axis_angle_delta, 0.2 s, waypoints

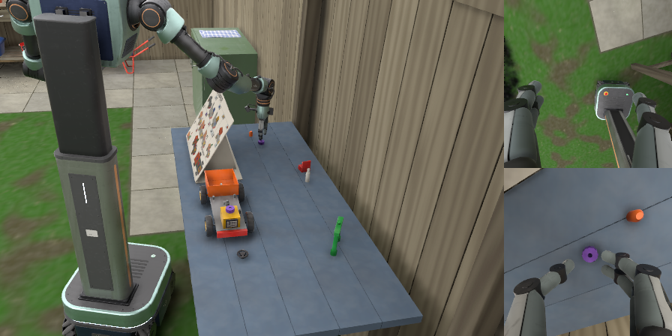R 384 -601 856, 0 1 -100, 100 -3 0, 39, tips 0 -29 145, 12 27 146, -12 27 147. L 514 334 990, 0 0 -100, 0 -100 0, 126, tips 0 75 145, 12 -74 147, -12 -74 147. Base. Camera -1489 -763 1778, 86 9 -51, 13 -99 4

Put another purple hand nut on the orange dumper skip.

right position: 0.1 0.0 -2.6; rotation: -0.88 -0.37 0.29 0.1; gripper: 3.8; thumb: 0.0 0.0 0.0; index: 0.0 0.0 0.0; middle: 0.0 0.0 0.0
left position: 0.0 0.0 0.0
base: 0.0 0.0 0.0
